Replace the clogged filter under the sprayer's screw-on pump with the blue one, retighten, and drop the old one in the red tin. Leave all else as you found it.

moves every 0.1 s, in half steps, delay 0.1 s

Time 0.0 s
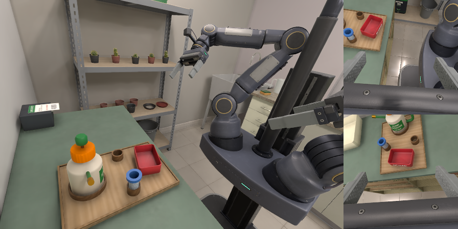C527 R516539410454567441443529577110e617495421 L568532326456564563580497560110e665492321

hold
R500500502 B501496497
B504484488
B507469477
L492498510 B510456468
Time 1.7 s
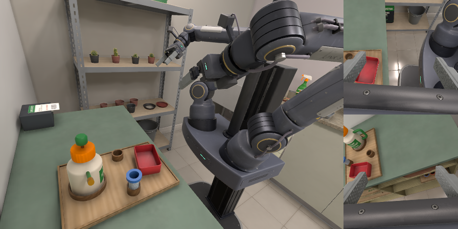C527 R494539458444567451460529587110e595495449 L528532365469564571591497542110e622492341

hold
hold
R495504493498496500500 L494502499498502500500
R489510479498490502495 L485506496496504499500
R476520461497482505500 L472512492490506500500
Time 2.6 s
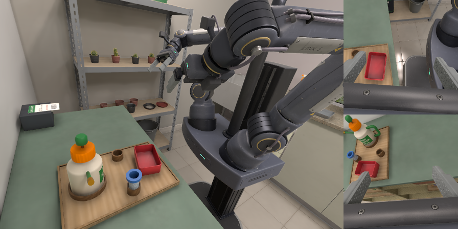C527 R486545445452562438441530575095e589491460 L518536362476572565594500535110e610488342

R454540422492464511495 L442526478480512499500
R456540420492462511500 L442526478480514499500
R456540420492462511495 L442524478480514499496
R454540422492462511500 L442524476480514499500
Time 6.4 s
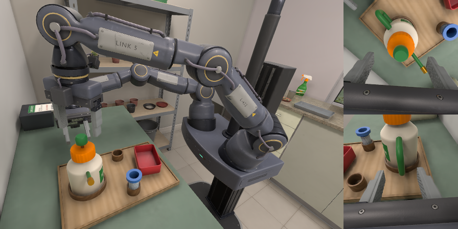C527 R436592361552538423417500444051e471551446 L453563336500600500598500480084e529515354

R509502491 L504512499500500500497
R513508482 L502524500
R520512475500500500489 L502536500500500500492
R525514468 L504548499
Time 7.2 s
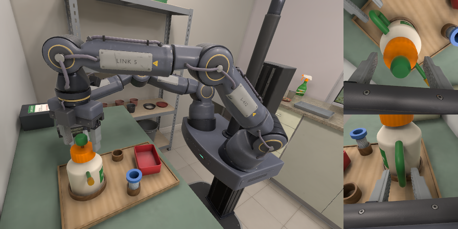C527 R442596352552537423417501444032e472551443 L453576335500600500598500480073e530515355

R512504488 L504518499
R507502495 L502508500
R504500497500500500497
R504500499500500500497
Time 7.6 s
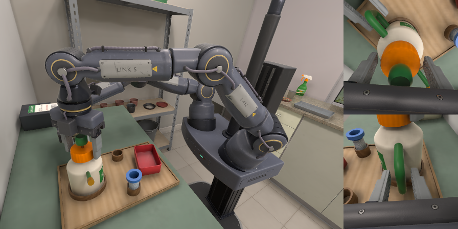C527 R444598349552537423417500444032e472552441 L453581335500600500598500480073e530515355

R502498502 L504498501500500500476
R502496502500500500475
hold
hold
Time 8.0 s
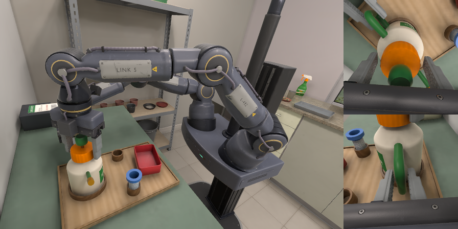C527 R444598349552537423417501444015e472552441 L454581335500600500598500480073e530515355

hold
hold
hold
hold
L502498500500480500500
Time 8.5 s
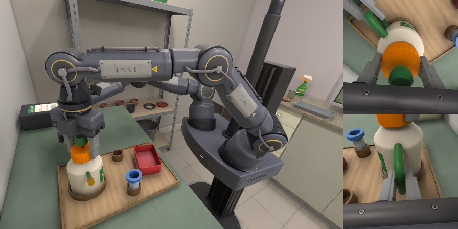C527 R444598349552537423417500444014e472552441 L453581335500600500598500480057e530515355

L502498500500456500500
L502498500500432500500
L502498500498416500500
L502498500498406500500
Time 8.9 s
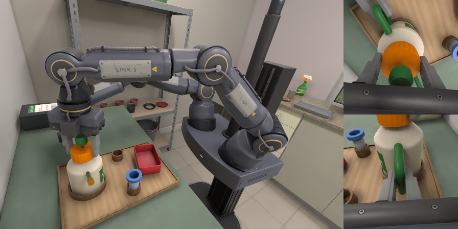C527 R444598349552537423417501444014e472552441 L453581335500600500600500507057e529515356

L502498500498406500500
L504498499500406500500e491508520
R502498502500500502500 L504498499500408500500
L502498502498408500500
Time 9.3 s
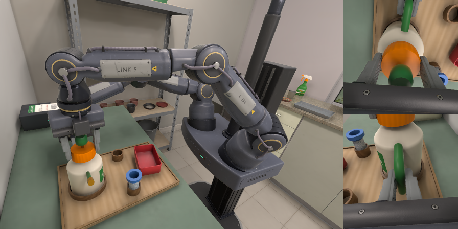C527 R444598349552537423417501444014e472552441 L453581335500600500573500568057e528515359

R502500502 L502498502498410500500
L504498499500422500500
L504498499500442500510
L504498499500468500500
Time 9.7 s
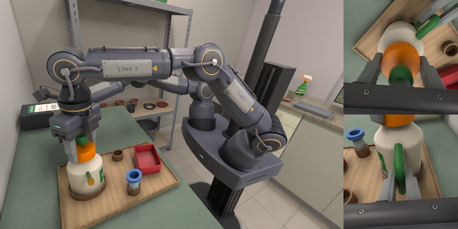C527 R444598349552537423417500444014e472552441 L453581335500600500519500598057e527516362

hold
hold
L502498500500500500500
hold
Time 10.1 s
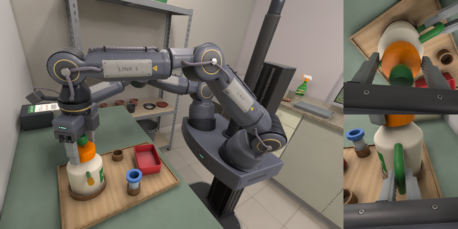C527 R444598349552537423417500444014e472552441 L454581335500600500505500600067e527516363

L502500502500504500500
L502500502500526500500
L502498502500552500500
L504498499500580500500
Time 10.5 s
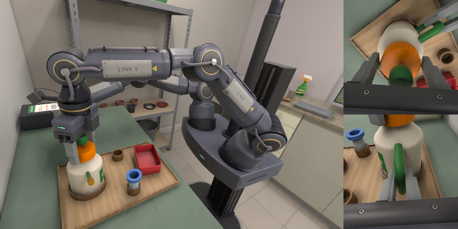C527 R444598349552537423417500444014e472552441 L453581335500600500512500599067e527516362

L504498499500602500500
L502498500500610500500
L502498500500616500500
L502498500500616500500
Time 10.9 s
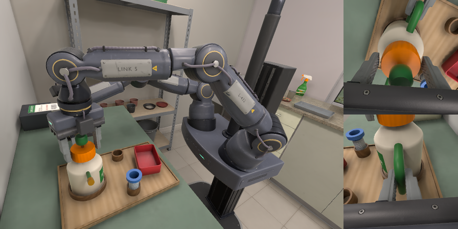C527 R444598349552537423417500444014e472552441 L453581335500600500570500571067e528515360

L502498502500614500500
L502498500500614500500
L504500499500614500500
L504500501502614500500
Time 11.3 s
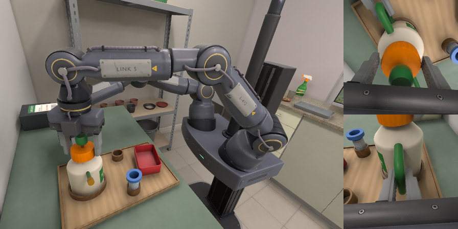C527 R444598349552537423417500444014e472552441 L453581335500600499600500495067e529515356

L502500502502616500500
L502498500500616500500
L502498500500614500500
L504498501500614500500
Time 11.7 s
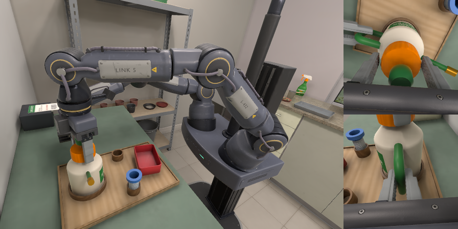C527 R444598349552537423417500444014e472552441 L453581335500600500565500424067e530515352

L502498502500614500500
L502498500500614500500
L502500500500614500500
L502500500500616500500
